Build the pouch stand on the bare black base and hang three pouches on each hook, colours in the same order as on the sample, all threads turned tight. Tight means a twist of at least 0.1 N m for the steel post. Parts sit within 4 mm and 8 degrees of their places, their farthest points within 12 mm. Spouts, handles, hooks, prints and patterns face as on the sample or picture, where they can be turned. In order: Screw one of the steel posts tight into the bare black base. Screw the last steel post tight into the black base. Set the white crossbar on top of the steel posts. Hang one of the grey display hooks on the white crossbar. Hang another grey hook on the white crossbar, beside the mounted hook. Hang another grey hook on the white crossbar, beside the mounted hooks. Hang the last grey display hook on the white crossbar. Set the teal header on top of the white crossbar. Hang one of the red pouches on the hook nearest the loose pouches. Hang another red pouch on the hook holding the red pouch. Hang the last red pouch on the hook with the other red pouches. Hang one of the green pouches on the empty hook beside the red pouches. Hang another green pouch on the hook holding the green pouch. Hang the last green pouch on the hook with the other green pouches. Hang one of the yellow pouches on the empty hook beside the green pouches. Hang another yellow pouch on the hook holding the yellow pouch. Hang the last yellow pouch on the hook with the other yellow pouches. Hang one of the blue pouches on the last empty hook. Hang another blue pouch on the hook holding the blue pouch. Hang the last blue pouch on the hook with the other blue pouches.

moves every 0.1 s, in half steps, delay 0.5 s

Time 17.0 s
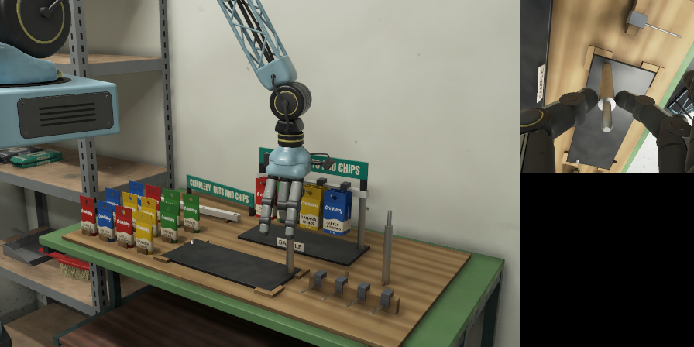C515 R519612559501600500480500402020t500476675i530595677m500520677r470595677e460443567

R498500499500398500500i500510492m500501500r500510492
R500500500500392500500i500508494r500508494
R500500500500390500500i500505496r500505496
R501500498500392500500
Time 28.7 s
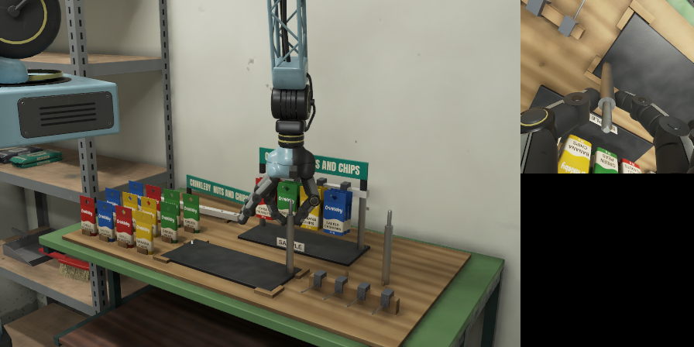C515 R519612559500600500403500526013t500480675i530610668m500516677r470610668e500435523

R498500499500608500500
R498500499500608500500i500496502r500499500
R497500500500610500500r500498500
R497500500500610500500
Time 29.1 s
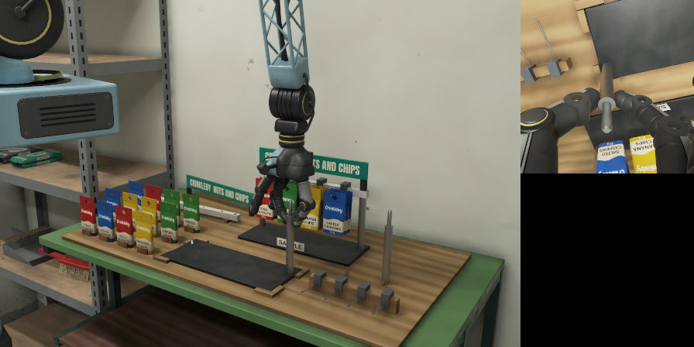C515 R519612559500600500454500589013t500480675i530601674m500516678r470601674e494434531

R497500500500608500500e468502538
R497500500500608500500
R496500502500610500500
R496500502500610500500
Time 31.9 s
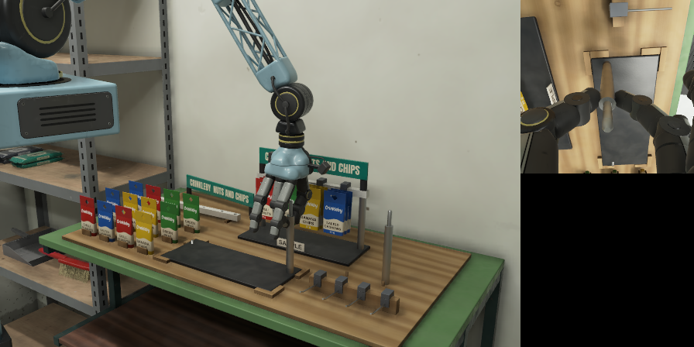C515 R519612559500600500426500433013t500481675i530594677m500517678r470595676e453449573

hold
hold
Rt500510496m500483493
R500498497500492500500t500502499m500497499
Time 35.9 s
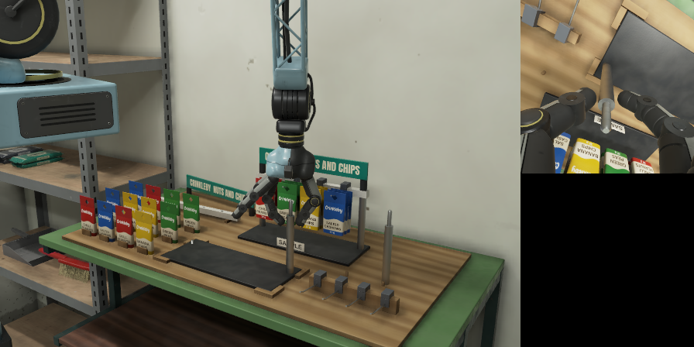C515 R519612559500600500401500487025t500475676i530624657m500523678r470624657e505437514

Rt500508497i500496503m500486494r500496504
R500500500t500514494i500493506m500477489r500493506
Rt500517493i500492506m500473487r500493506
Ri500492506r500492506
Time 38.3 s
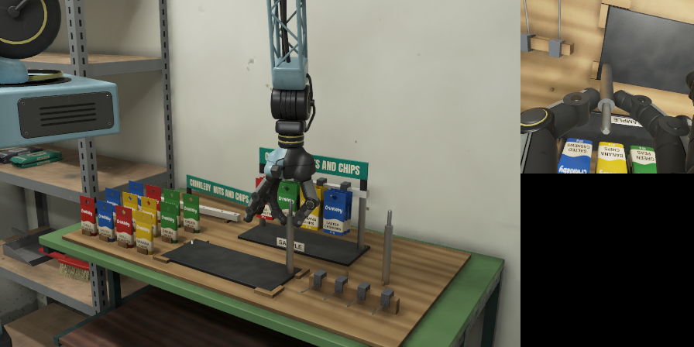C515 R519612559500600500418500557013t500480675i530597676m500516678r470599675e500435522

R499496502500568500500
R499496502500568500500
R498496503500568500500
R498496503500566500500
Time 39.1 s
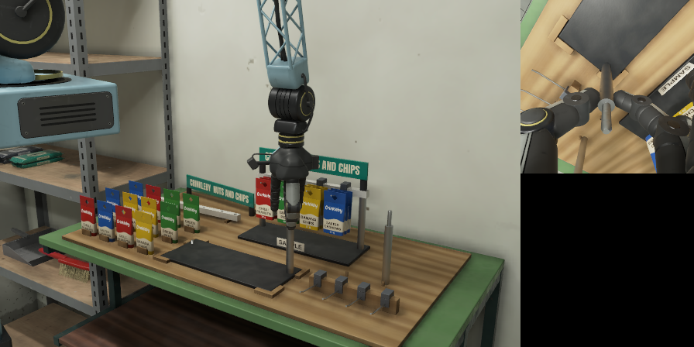C515 R519612559500600500508500600013t500480675i530597676m500516678r470599675e493434532

R499496502500568500500
R499496502500568500500
R499496502500568500500
R499496502500568500500e477500525
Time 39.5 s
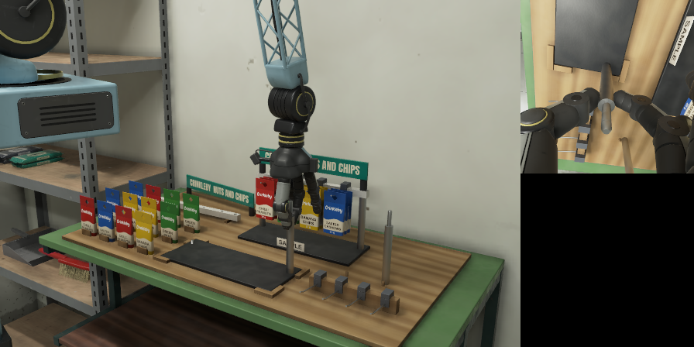C515 R519612559500600500556500583013t500480675i530597676m500516678r470599675e489434536

R499498502500566500500
R499498502500566500500
R499496502500568500500
R500496503500568500500
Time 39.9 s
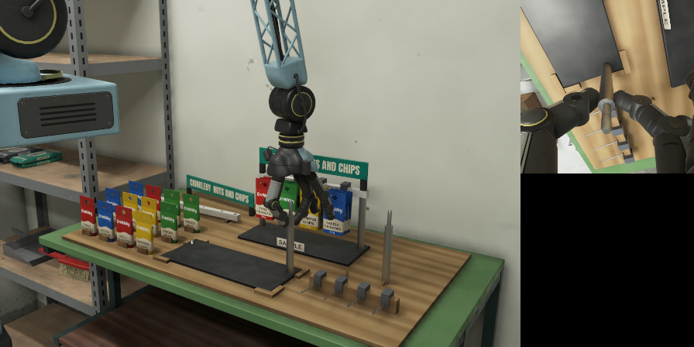C515 R519612559500600500590500543013t500480675i530597676m500516678r470599675e486434541

R499498502500568500500
R499496502500568500500
R500498500500568500500
R498498499500566500500
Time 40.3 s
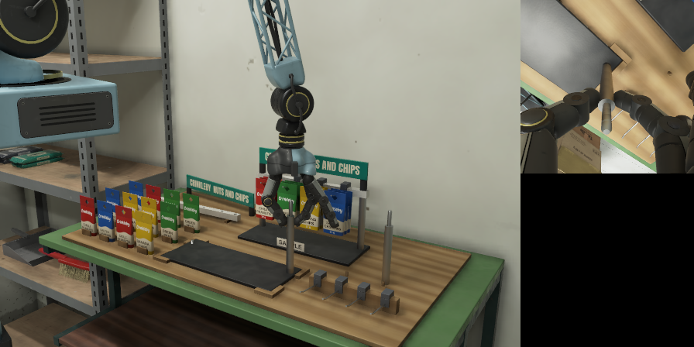C515 R519612559500600500600500493013t500480675i530597676m500516678r470599675e482435546

R498498496500552500500
R497498498500534500500
R495498497500524500500
R498500499500498500500
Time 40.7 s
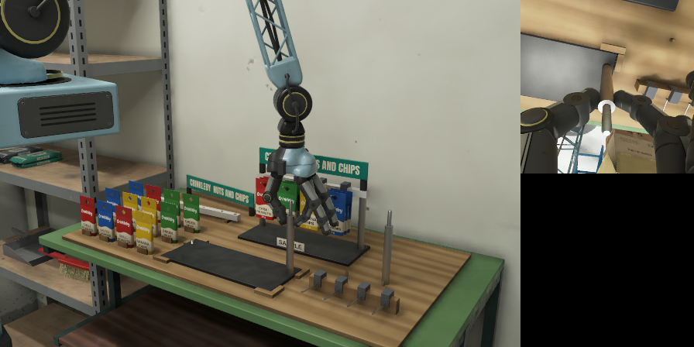C515 R520612560500600500584500445012t500481675i530597676m500516678r470599675e477436551

hold
R498498499
hold
R498498499500500500500
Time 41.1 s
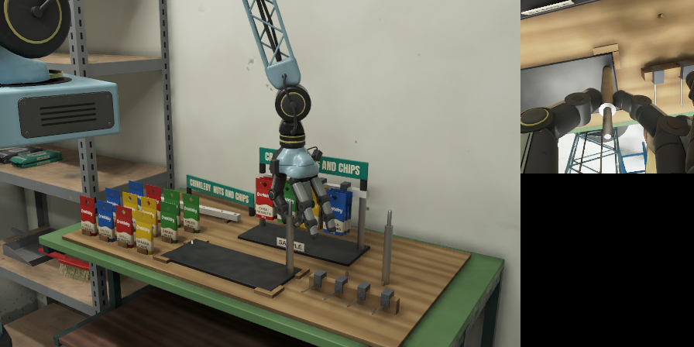C515 R520612560501600500563500423011t500482675i530597676m500516678r470599675e474437554

Rt500513495m500476489
R497498498t500506498m500489496
R495498497500498500500t500499500m500500501
R496500495500490500500m500501500
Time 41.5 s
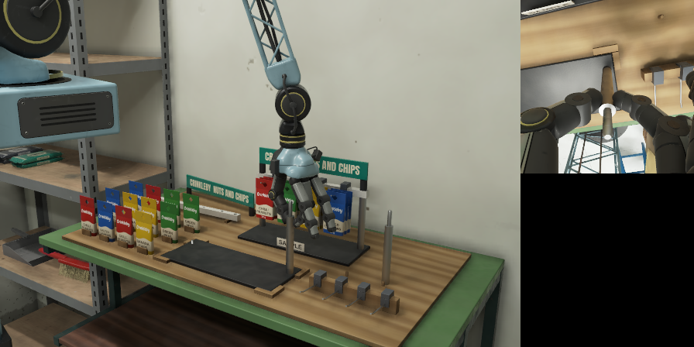C515 R520612560501600500567499426010t500482674i530597676m500516678r470599675e475437553

R495500494499480502500
R495500494499476502500t500499500m500500499
R495500494500474500500t500499499m500501499
R495500494500472500500t500494499i500505497m500506499r500505497
R496500495500472500500t500497501i500526483m500500499r500524483
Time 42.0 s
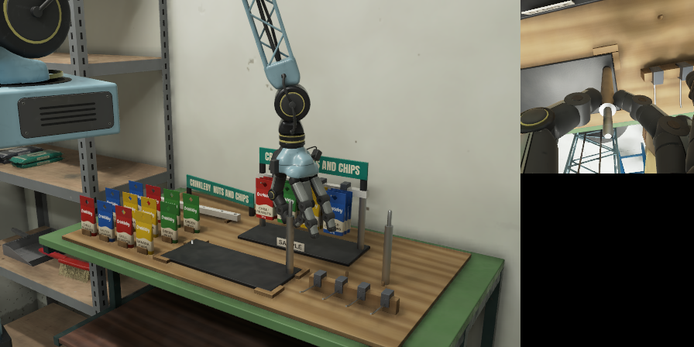C515 R520612560501600500569499428014t500481675i530597676m500518679r470599675e475436553

R498500496500480500500t500506499i500523485m500488496r500521485
R501500498499490502500t500515496i500510493m500476492r500509494
Rt500499501i500508493m500503501r500508493
R499498502500498500500t500502499i500505496m500496499r500504497
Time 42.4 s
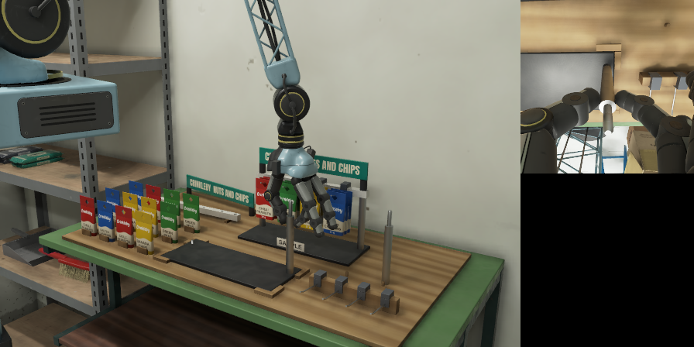C515 R519612559501600500582499442019t500478675i530598675m500520678r470600675e477436550

Rt500509497i500499501m500485494r500498501
Rt500516493i500492506m500474488r500492506
Rt500515494m500476489
Rt500516494i500492506m500475489r500492506
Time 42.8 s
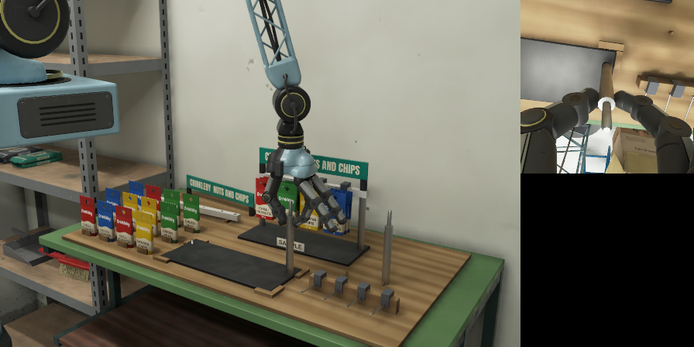C515 R519612558501600500587499451016t500479675i530620661m500518677r470620660e478435549

Ri500492505m500474488r500492505
Rt500523489i500492505m500464480r500492505
R500500500502502501500t500524489i500492505m500462479r500492505
Rt500525488i500492505r500492505
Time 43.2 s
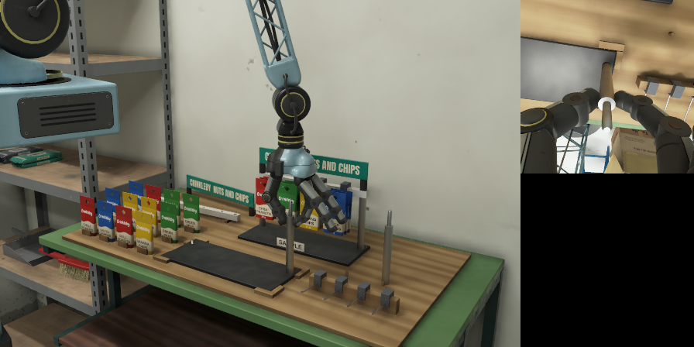C515 R519612558501600500587499451013t500480675i530615665m500516677r470615664e478435549

R500498500499502502500i500492505r500492504
R500500500499508502500i500494503r500491504
R499500502500514500500
R500498500500516500500i500498501r500496502
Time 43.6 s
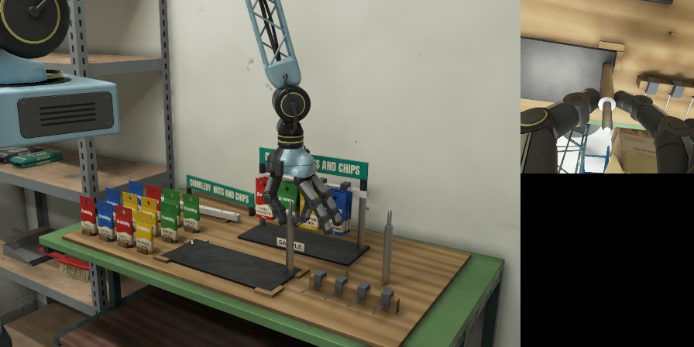C515 R519612558501600500587500450012t500481675i530605671m500516677r470605671e479435549

R500498500500516500500i500497501
R499500502500514500500
R500500500500500500500
hold
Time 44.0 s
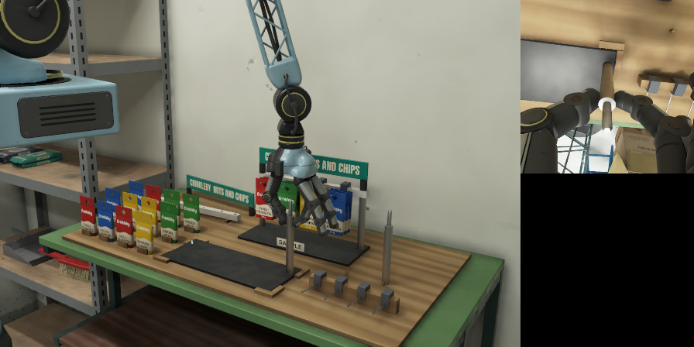C515 R519612558500600500584500446012t500481674i530598675m500516677r470596675e478436550

hold
hold
hold
Rt500522490m500465481
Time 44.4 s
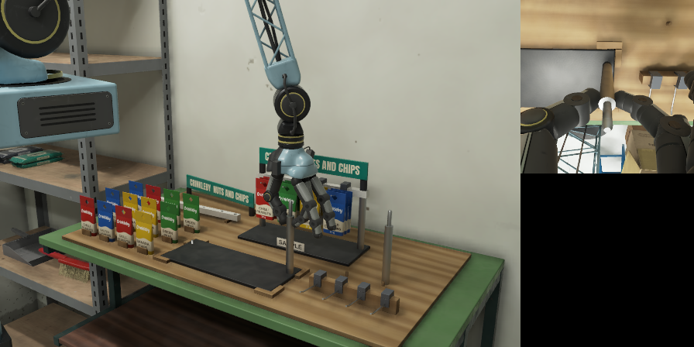C515 R519612558500600500581500441012t500481674i530595676m500516677r470594676e477436551

Rt500510496m500483493
Rt500499500m500499500
Rm500501500
hold
R500500500t500499500
Rt500498500m500501500
Rt500496500m500503500
Rt500496500m500503500
Rt500498500i500504498m500503500r500504498
Rt500498500i500516492m500503500r500515492
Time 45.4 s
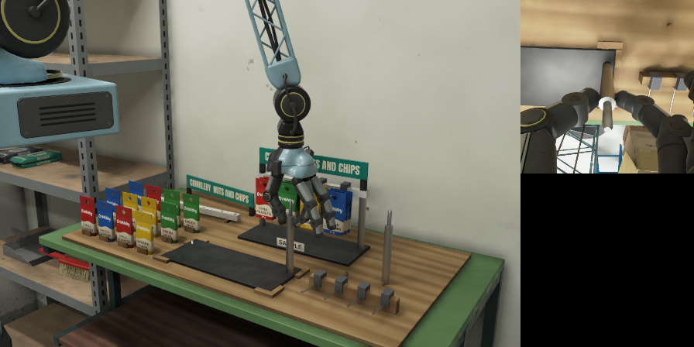C515 R519612558500600500581500441018t500478675i530595676m500519677r470594676e477436551

Rt500498501i500517491m500503501r500517491
Ri500516490r500516490
Ri500512491r500514490
Ri500511491r500512491
Ri500509493
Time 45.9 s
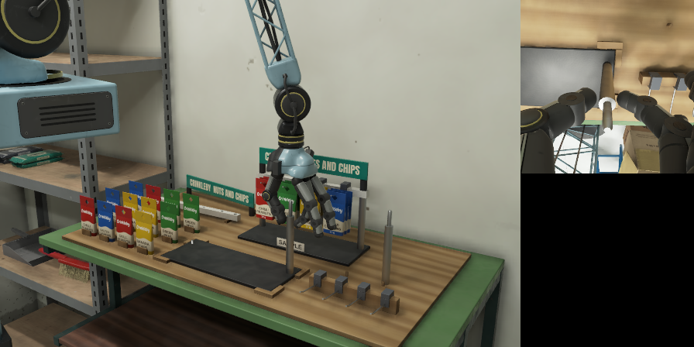C515 R519612558500600500581500441024t500475675i530600674m500522677r470599674e477436551

Rr500506496
hold
Ri500501499m500501500
hold
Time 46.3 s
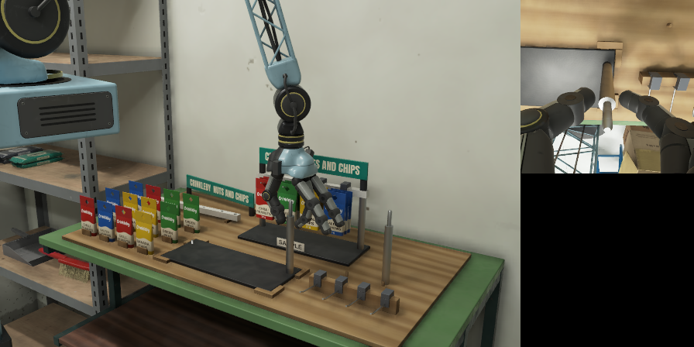C515 R519612558500600500581500441028t500473676i530620661m500524678r470620660e477436551

Rr500502498
Rr500502498
hold
hold
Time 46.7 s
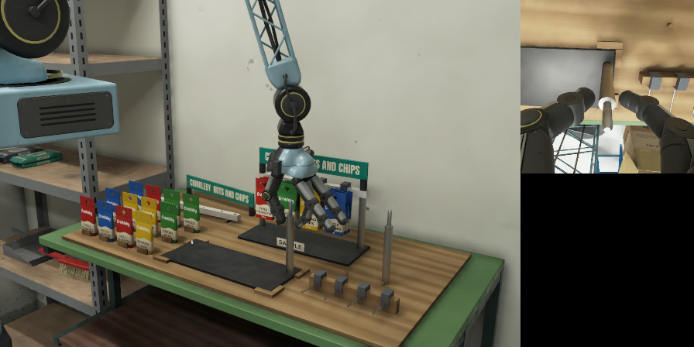C515 R519612558500600500581500441028t500473676i530624657m500525678r470623658e477436551

R500474500
R500446500r500503497
R501432498500498500500
R504434498500496500500t500498500m500501500
R522446496500488500500m500502500
R540458492500478500500t500498500
R553472491499468502500
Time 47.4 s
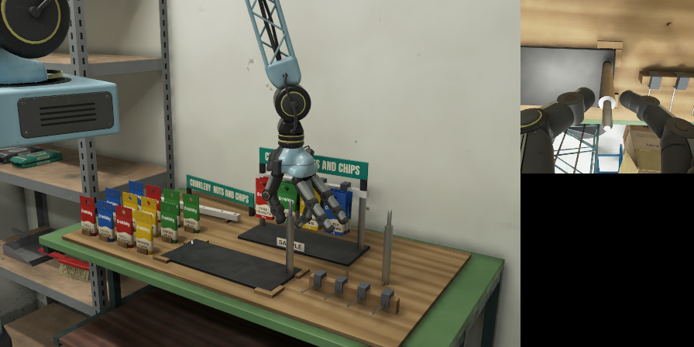C515 R519609558500600500581500441029t500473676i530625657m500525678r470623659e474431550

R561482490498464499500t500499500
R563488488498464499500
R563488488500462500500
R565490488501462498500
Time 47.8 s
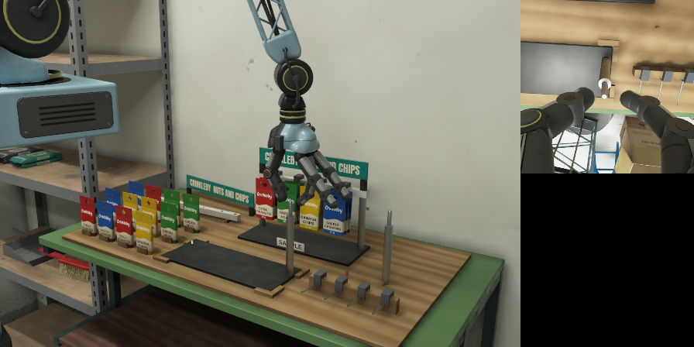C515 R522596558501600500585500447031t500472676i530625657m500526678r470622659e471423546

R565492488501464498500
R563494488500464500500
R564494489500462500500
R565498488501462498500
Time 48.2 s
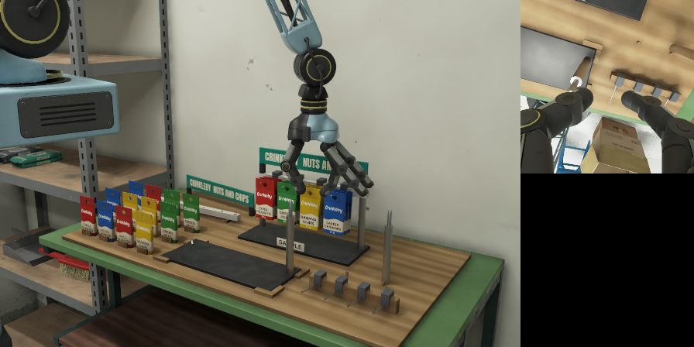C515 R535592555501600500596499471033t500471676i530625657m500527678r470622659e477424541

R565500488501464498500
R564502486500464497500
R564502489500464497500
R563506488501462498500
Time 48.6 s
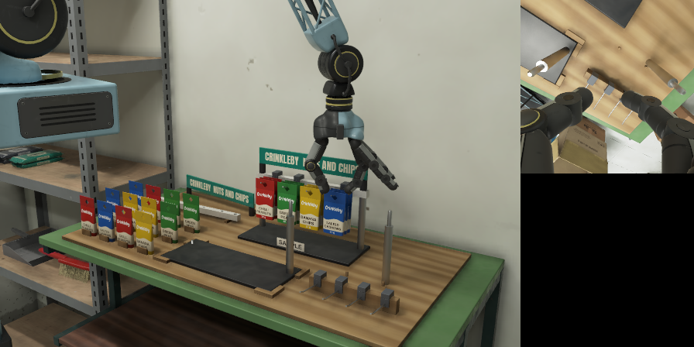C515 R549590553501600500600499500033t500471676i530625657m500527678r470622659e485427534

R564510486501464498500
R549522490501474498500
R531532495501482498500
R513524499
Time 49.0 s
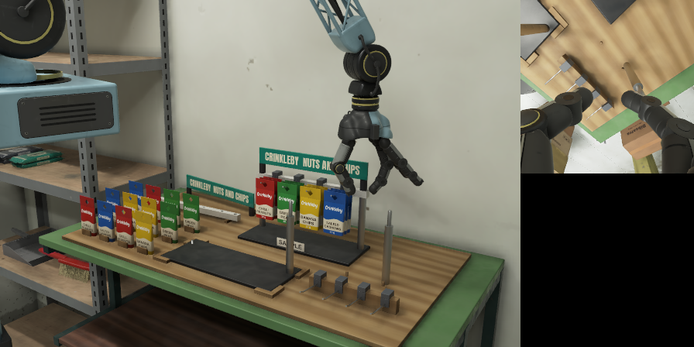C515 R563590550502600500596498528033t500471676i530625657m500527678r470622659e494432528

hold
R498500499500500500500
R498500499
hold
